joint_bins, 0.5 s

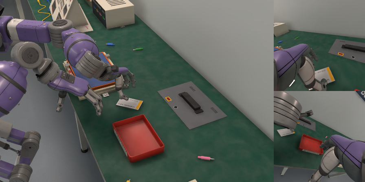R joints 132 74 -62 117 -99 91 -139, 498 -306 174, 0 0 -100, 100 0 0, 96, tips 15 -12 123, 21 106 124, 4 106 125, -13 107 122. L joints 129 -11 -88 58 47 -105 138, 653 -93 61, 40 -15 -91, -38 -92 -2, 41, tips 16 -8 117, 15 -86 118, 6 -43 74, -10 -41 65. Torso joints 256. Base. Camera 647 -1016 768, 3 80 -61, 100 -5 -2

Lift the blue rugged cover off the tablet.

128 128 128 128 128 128 128 255 128 128 128 128 128 128 128 128 128 128 128 128 128 128 128 128 128 128 128 224 128 143 133 132 115 133 126 84 170 126 94 174 128 128 128 128
